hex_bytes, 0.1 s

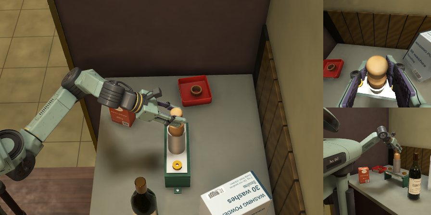R 2 1142 819, 80 60 9, 12 0 -99, 39. Base. Camera 1442, -3 80 60, 100 4 0

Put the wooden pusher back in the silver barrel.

7A180084C800800800BF5800800800
